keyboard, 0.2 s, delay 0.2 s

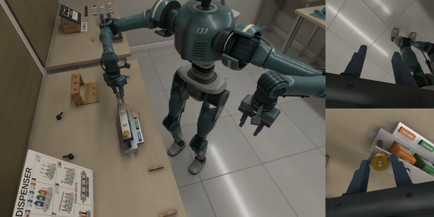R -247 707 750, 0 100 1, 84 0 -54, 38. L 303 576 419, 0 100 1, -71 0 71, 46. Base. Camera 1687, -1 74 67, 100 2 0

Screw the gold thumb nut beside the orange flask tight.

R> x12
